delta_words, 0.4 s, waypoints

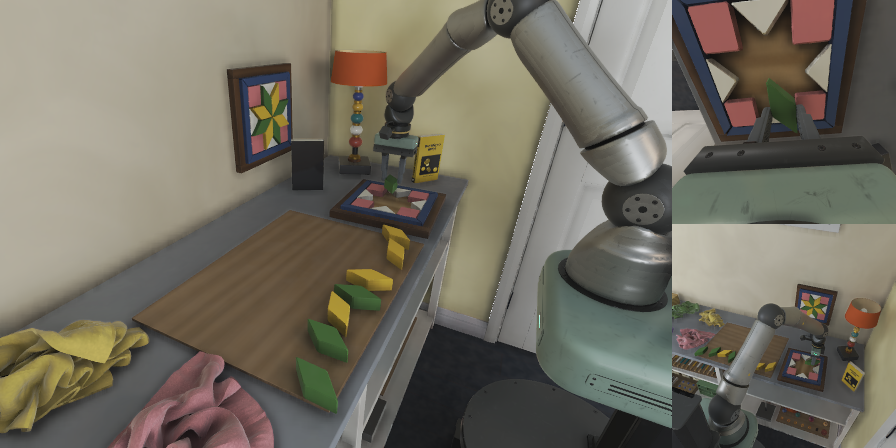R 172 372 1015, 0 100 0, -92 0 40, 35. Base. Camera 446, 1 46 89, 100 -3 0

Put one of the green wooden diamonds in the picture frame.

R down 9 away 2 tipaway 0 close 6 B500500500
